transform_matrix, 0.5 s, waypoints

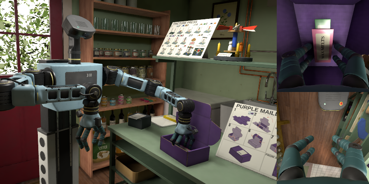R 374 -152 131, 0 0 -100, 0 100 0, 45, tips 18 -31 132, 19 31 131, -19 31 131, -19 -31 131. L 563 286 34, 0 -1 -100, -35 -94 1, 55, tips 19 36 131, 19 -35 131, -19 -36 131, -19 36 131. Base. Camera 1052 -709 518, -61 77 -18, 78 63 4
right matrix: -1.000 0.004 0.002 0.374 0.004 1.000 -0.003 -0.152 -0.002 -0.003 -1.000 0.131; gripper: 0.045; thumb: 0.018 -0.031 0.132; index: 0.019 0.031 0.131; middle: -0.019 0.031 0.131; ring: -0.019 -0.031 0.131
left matrix: 0.938 -0.346 -0.002 0.563 -0.346 -0.938 -0.005 0.286 0.000 0.006 -1.000 0.034; gripper: 0.055; thumb: 0.019 0.036 0.131; index: 0.019 -0.035 0.131; middle: -0.019 -0.036 0.131; ring: -0.019 0.036 0.131
base: 0.000 0.000 0.000

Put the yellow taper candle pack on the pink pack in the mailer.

right matrix: -1.000 0.004 0.002 0.374 0.004 1.000 -0.003 -0.152 -0.002 -0.002 -1.000 0.131; middle: -0.019 0.030 0.131; ring: -0.019 -0.030 0.131
left matrix: 0.938 -0.346 -0.002 0.533 -0.346 -0.938 -0.006 0.270 0.000 0.006 -1.000 0.118; index: 0.019 -0.036 0.131; middle: -0.019 -0.035 0.131
